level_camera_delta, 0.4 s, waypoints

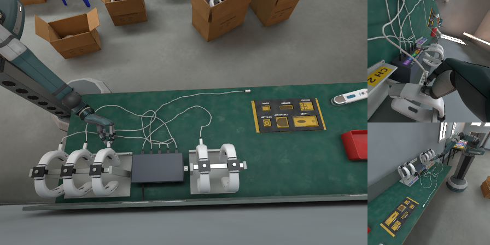R -362 812 197, 15 45 -88, 99 -12 10, 0, tips 15 35 124, 16 56 125, 7 45 63. Base. Camera 989, -3 94 33, 100 3 0

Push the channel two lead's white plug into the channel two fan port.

R502498495500500500499t505533484i506471484m500500500 B500500500
